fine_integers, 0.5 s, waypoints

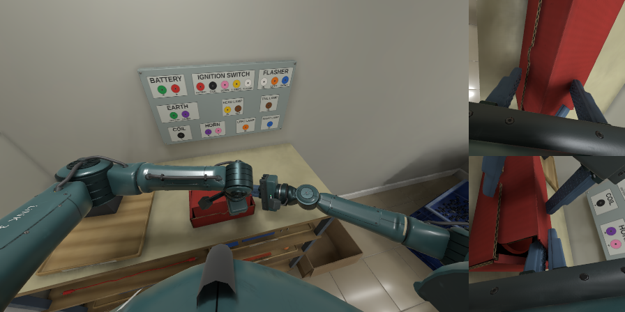R 458 -62 87, 42 86 -29, 40 11 91, 6. L 415 -18 88, 35 7 -93, 92 17 35, 71. Base. Camera 113 -6 554, 75 -6 -66, -7 -100 0
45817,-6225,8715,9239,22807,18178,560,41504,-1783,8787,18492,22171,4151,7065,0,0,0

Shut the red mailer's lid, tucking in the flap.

45670,-6382,8644,9338,22850,18184,1959,41369,-1853,8615,18574,22201,4020,7013,-5,1,0
